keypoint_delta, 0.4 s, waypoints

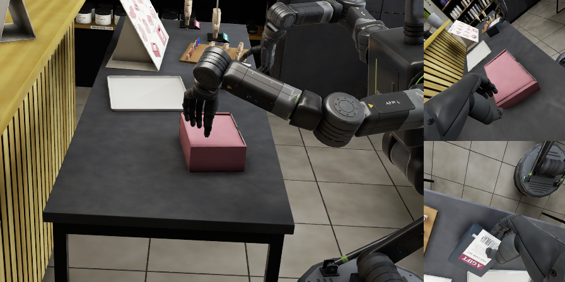R 171 731 2142, -78 54 31, 50 84 -20, 30, tips 15 24 125, 21 69 125, 4 70 125, -12 70 122, -27 72 109. L 34 680 1497, 0 100 -1, 16 -1 -99, 36, tips 15 -21 124, 21 -72 126, 4 -72 125, -13 -73 122, -28 -75 109. Base. Camera 1614, 3 43 90, 100 -7 0

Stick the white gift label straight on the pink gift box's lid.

R497499500507510499497494501t500506500i500495500m500496500r500495500l500495500 L501501500500499496498500505t500501500i500501500m500500500r500500500l500500500 B500500500
